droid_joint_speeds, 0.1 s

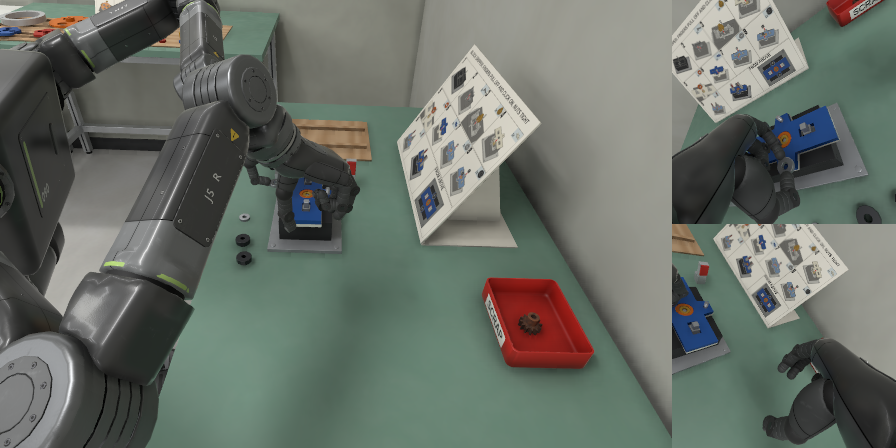R joints 95 56 -61 116 76 -88 41, 482 -210 186, 0 0 -100, 96 28 0, 56, tips 15 12 125, 24 82 125, 6 82 125, -10 40 66, -21 39 59. L joints 119 21 -104 116 69 -80 100, 455 11 97, -1 0 -100, -100 -2 1, 8, tips 18 -31 106, 18 -62 108, 6 -45 62, -10 -43 56, -22 -42 51. Torso joints 213. Base. Camera 378 -688 557, 22 76 -62, 97 -24 4

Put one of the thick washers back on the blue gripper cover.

[0.00, 0.00, 0.00, 0.00, 0.00, 0.00, 0.00, 0.42, 0.000, 0.000, 0.000, 0.000, 0.000, 0.000, 0.000, 0.000, 0.000, 0.000, 0.000, 0.000, 0.000, 0.000, 0.000, -0.19, -0.12, -0.05, -0.90, -0.01, 0.34, -0.68, 1.00, 0.000, 0.000, 0.000, 0.000, 0.000, 0.000, 0.000, 0.000, 0.000, 0.000, 0.000, 0.000, 0.000, 0.000, 0.000, 0.001, 0.000, 0.000, 0.00]
